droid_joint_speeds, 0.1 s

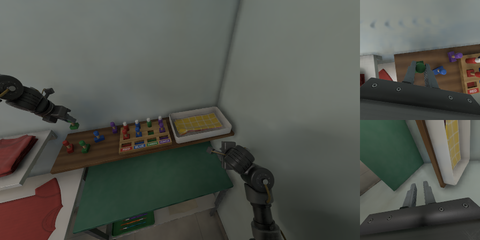R joints 11 2 -4 124 -40 -94 137, 534 -205 1084, 67 -4 -74, 74 -3 67, 18. L joints 96 60 -97 72 -63 0 97, 649 548 1191, 46 -3 -89, -8 -100 -1, 22. Torso joints 941. Base. Head 0 41. Camera 134 1 1645, 75 0 -66, 0 -100 0

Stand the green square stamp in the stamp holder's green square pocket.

[0.00, -0.03, 0.03, 0.02, 0.01, -0.02, -0.05, 0.83, 0.20, -0.08, -0.25, 0.35, 0.04, -0.07, 0.42, 0.86, -0.008, 0.000, 0.000, 0.00, 0.00, 0.00]
